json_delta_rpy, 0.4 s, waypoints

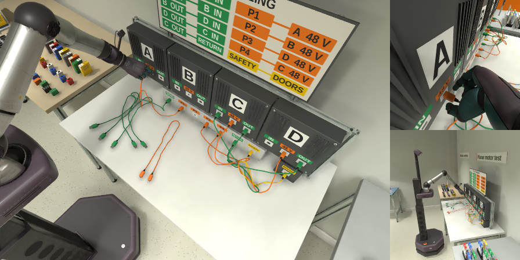R 715 88 980, 53 8 -84, 14 -99 0, 16, tips 15 25 124, 15 70 125, 7 42 67, -10 40 59, -22 41 54. Base. Camera 145 -603 1760, 47 32 -83, 60 -80 3

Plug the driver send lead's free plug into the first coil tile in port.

{"arm": {"position": {"x": -73.4, "y": 12.4, "z": 23.7}, "rotation": {"roll": -0.1, "pitch": -0.1, "yaw": 2.6}, "thumb": {"thumb_x": 0.1, "thumb_y": -0.4, "thumb_z": 0.1}, "index": {"index_x": 0.1, "index_y": -1.5, "index_z": -0.2}, "middle": {"middle_x": -0.5, "middle_y": 0.9, "middle_z": 5.7}, "ring": {"ring_x": 0.0, "ring_y": 0.0, "ring_z": 3.9}, "little": {"little_x": 1.1, "little_y": -2.2, "little_z": 5.0}}, "base": {"forward": -0.2, "left": 0.0, "turn_left": 0.0}}
